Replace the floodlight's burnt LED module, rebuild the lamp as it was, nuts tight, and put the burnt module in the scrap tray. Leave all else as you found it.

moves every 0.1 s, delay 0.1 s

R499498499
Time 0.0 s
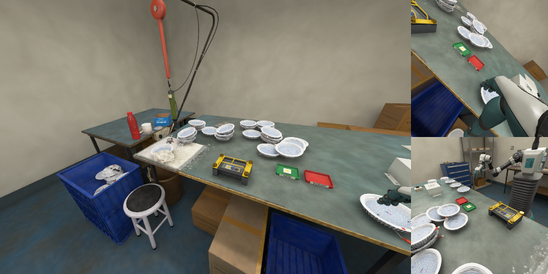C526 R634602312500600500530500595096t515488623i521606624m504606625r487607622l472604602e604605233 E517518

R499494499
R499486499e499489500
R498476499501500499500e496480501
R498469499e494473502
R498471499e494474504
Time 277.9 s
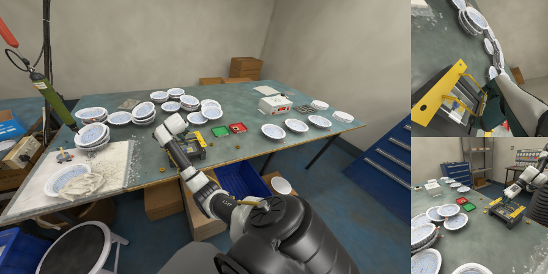C541 R477628392532594512467500594032t515513625i515577625m506544566r490542559l478540554e509621305 E455538

R499510499
R499504499501501500500
hold
hold
hold
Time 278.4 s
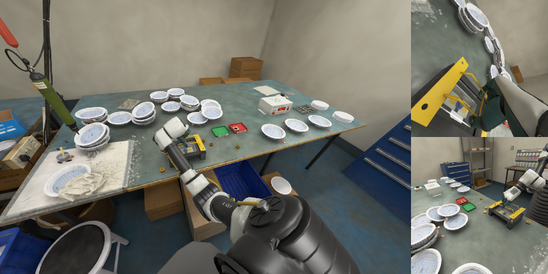C541 R477632392532594512469499595032t515513625i515577625m506544566r490542559l478540554e509622304 E455538

hold
hold
R499502499
R498505498
R498507498
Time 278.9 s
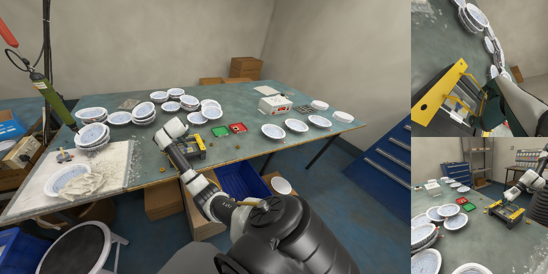C541 R477634392532594512469499595032t515513625i515577625m506544566r490542559l478540554e509622303 E455538

R499504498
R500503498
R500501498
R500500499
R501499499
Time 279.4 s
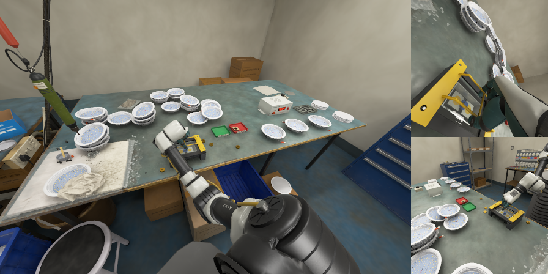C541 R476636392532594512469499595032t515513625i515577625m506544566r490542559l478540554e509623302 E455538

R501500499
hold
R500499499
hold
hold
hold
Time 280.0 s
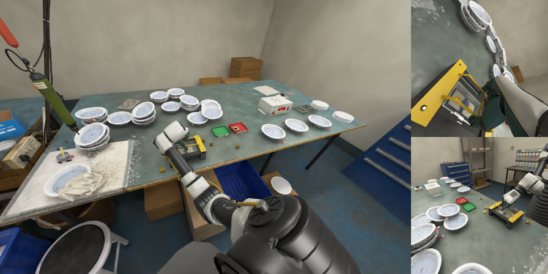C541 R477637392532594512469499595032t515513625i515577625m506544566r490542559l478540554e510623302 E455538

R499498499
R499500499
R499502498
R500503498
R500503498
R500503499
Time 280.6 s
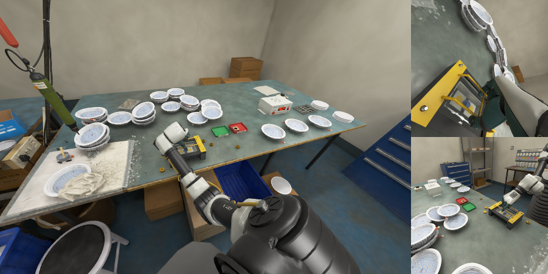C541 R477639392532594512469499595032t515513625i515577625m506544566r490542559l478540554e510623301 E455538

R500502499
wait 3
Rt500503500i500498500
Rt501500500i500499500
Rt500498500i500502500
Rt500496500i500504500
Rt500490500i500511500m500500502r500500502l500500501
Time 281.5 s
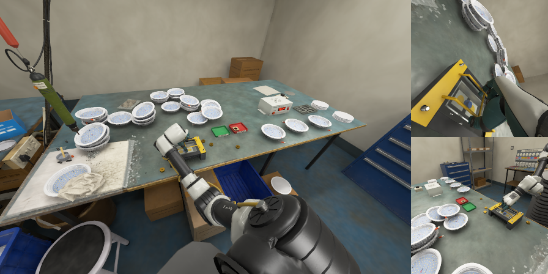C541 R477640392532594512469499595037t515510625i515580625m506544566r490542559l478540554e510623301 E455538

Ri500511500m500500505l500500502
Rt500496500i500507500m500500506r500500503
Ri500501500m500500505l500500502
Rm500500503r500500502
Rt500501500r500500502l500500502
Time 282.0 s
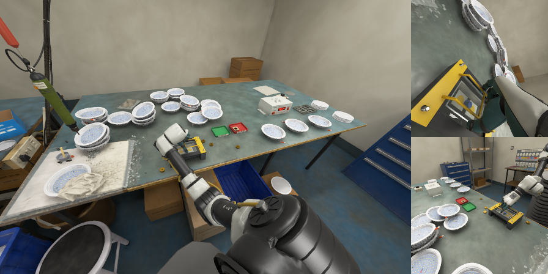C541 R477640392532594512469499595046t515505625i515589625m506543574r490542564l478540558e510623301 E455538

Rm500500501r500500502
Rl501500501
Rr500499501l501500501
R500497499r500499501
R501487499l500499501
R502473500r500499501
R505460504
R509457509500499501500t500504500i500494500l501500500
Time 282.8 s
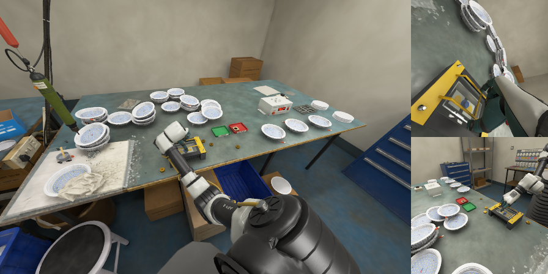C541 R477634392532594512469498595046t515505625i515589625m506543574r490540566l478539559e509621304 E455538

R513466514499498502500t500510500i500488500
R517481517498496503500t500510500i500488500
R520496520496492506500t500510500i500489500
R523505523495489509500t500509500i500495500
R526515526494488510500t500499500
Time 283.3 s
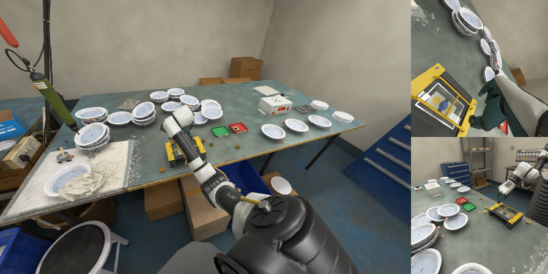C541 R485624401525596511461500592028t515516625i515574626m506543574r490540566l479539559e522615316 E455538

R528523529494487510500t501503499i501493499m500500498r500500498l500500499
R529527530494487511500t500500499i500498500m500500501r501500500l500500501
R527526528494487511500t500506499i500495499m500500499r500500499l500500499
R525525525495489510500t500503500i500502500m500500501r500500501l500500501
R522524523496490509500i500497500l501500500
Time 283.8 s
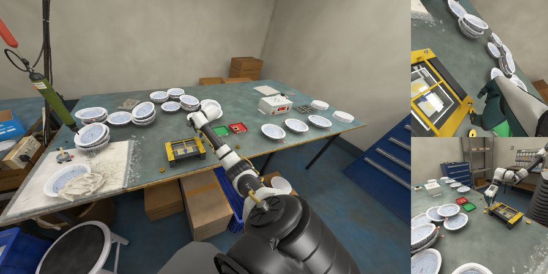C541 R497636415506600503441501581021t515521624i515570625m506543573r490540565l479539559e540606324 E455538

R518522520i500502501l500500501
R515520516500498502500t500503500i500497500l500500499
R508514508t500500501i500502500l500499500
R504507502
R501502499t500499500l500500501
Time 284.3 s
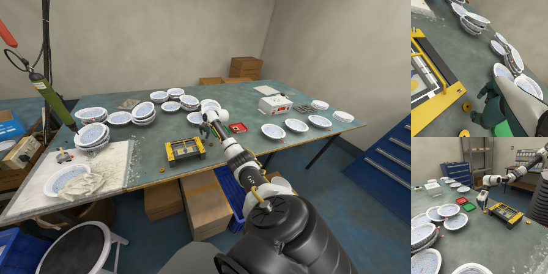C541 R505647423500600500436500577020t515522625i516571625m506543574r490540566l479539559e539601327 E455538

hold
hold
hold
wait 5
R496505493
R493514489499500500500
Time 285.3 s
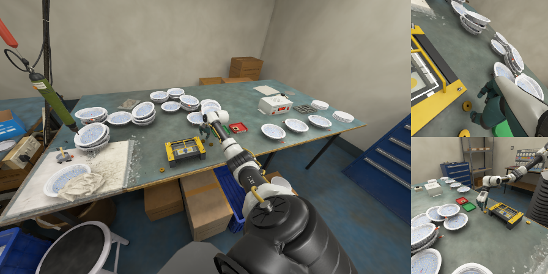C541 R505648423500600500436499577020t515522624i515572625m506543574r490540566l478539560e538602327 E455538

R494520490
R498518496
R500511498
R500503498
R500498498
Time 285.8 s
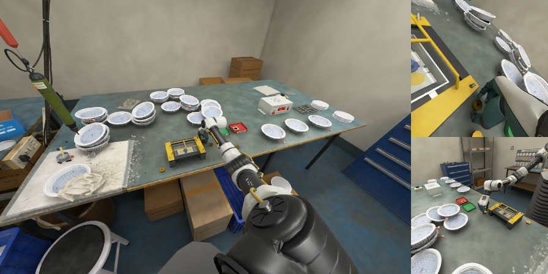C541 R503656421500600499436500577020t515522624i515572625m506543574r490540566l478539560e537605325 E455538

Rt500506500i500494500
Rt500512500i500488500
Rt500504500i500495500
Rt500505499i500496499m500500499r500500499l501500499
Rt501510496i502490496m500500497r500500497l501500497
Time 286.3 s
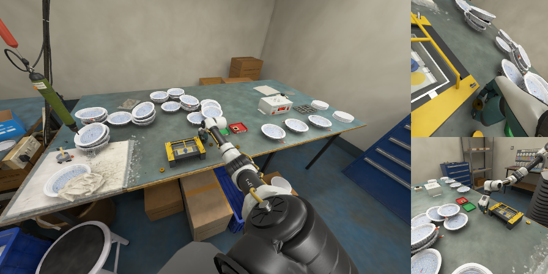C541 R503656421500600499436500577012t515527625i515566626m506543574r490540566l478539560e537605325 E455538

Rt501516495i502485495
Rm500500497r500500497l501500497
Rt501516495i502485495m500500497r500500497l501500497
Rt501516496m500500497
Rm500500497r500500497l500500498
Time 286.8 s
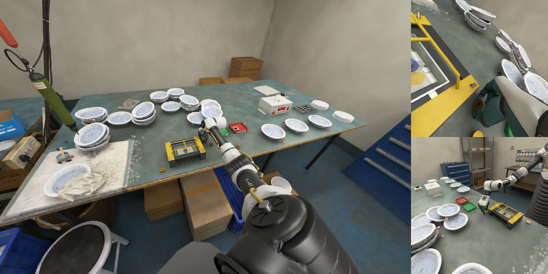C541 R503656421500600499436500577010t515529624i516565625m506544569r490540561l479539556e537605325 E455538

Rm500500497r500500497l500500498
hold
R500490498m500500497r500501498l500501498
R500477498
R498462496
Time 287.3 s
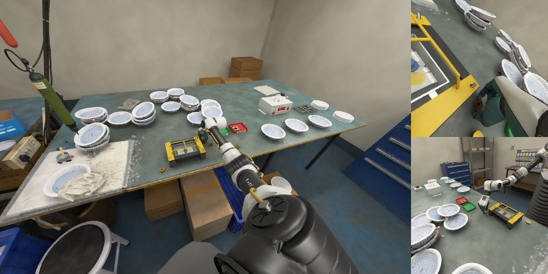C541 R503654421500600499436500577010t515529624i516565625m506544565r490540558l479540553e538604325 E455538

R494453493t502516495m500501498r499501499l500501499
R491455490500496500500
R490467490500489500500
R489478489500483500500r500501499l500501499
R488485488500481500500
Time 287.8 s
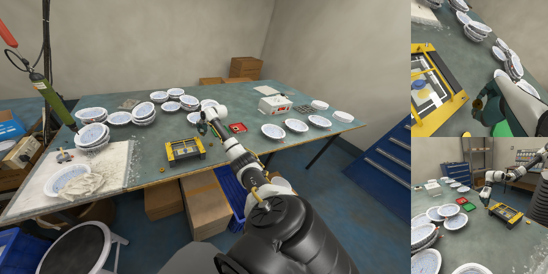C541 R499635417500600500427500568010t516529624i516565625m506545563r490541557l478541551e542601327 E455538

R488488488500482500500
R489491488500484500500
R491494490500488500500
R494496493500492500500
hold
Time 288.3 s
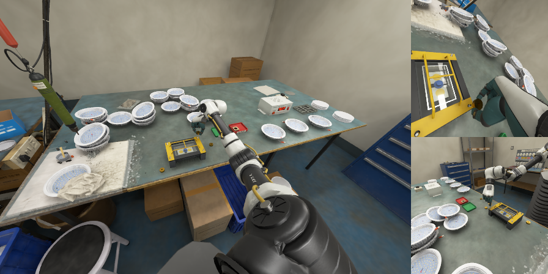C541 R494632413500600500412500548010t516529624i516565625m506545563r490542556l478542551e540600328 E455538

R500498497
hold
hold
hold
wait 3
R500505498501500501500
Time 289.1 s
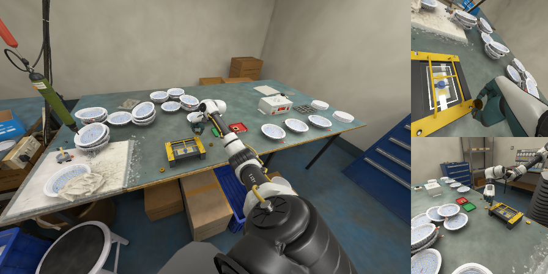C541 R494632412500600500412500547010t516529624i516565625m506545563r490542556l478542551e540600328 E455538

R501510497
R501509496501501501500
hold
hold
R500497499
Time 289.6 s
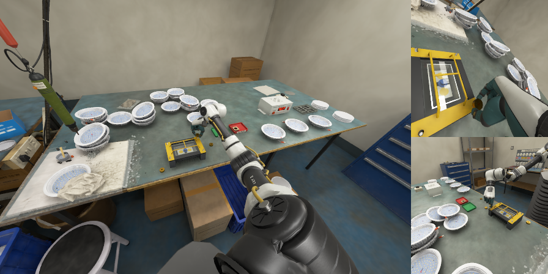C541 R494636412499600501412499548010t516529624i516565625m506545563r490542556l478542551e542601327 E455538

hold
R500499499
R500501499
R500502498
R500503498
R500504498
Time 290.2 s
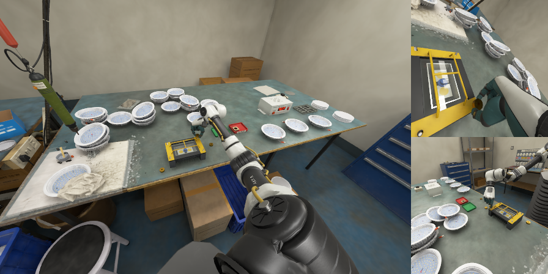C541 R494637412499600501412499548010t516529624i516565625m506545563r490542556l478542551e542602327 E455538

R500504498
R500502498
hold
hold
hold
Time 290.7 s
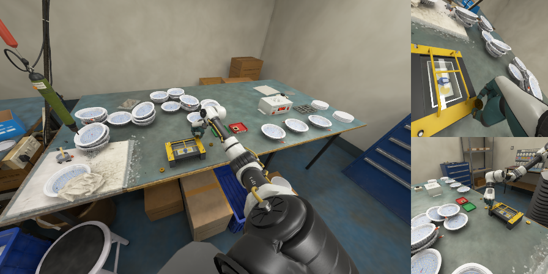C541 R494639412499600501412499548010t515529624i516565625m506545563r490542556l478542551e541602326 E455538

R500498499500499499500t501512497i501488497r500501500
R500498498499499499500t500504499i500496499
R501498487t500499500i500501500r500499500
R504498480t500497500i501503500r500499500
R513499497
R517498523t500497500
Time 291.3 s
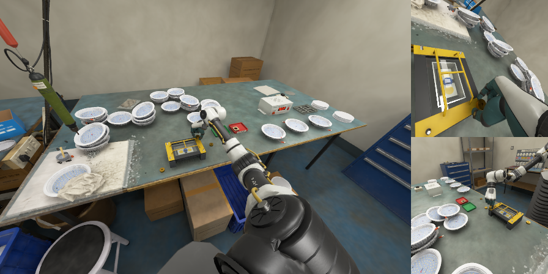C541 R495639407500600500412500547013t515528624i516568625m506545563r490542556l478542551e546603325 E455538

R503498532
R486499522i499492499
R473498495t500498500m500499503r500499502l500499501
R477497472i499500500m500499506r500499506l501497503
R494498464l501498505
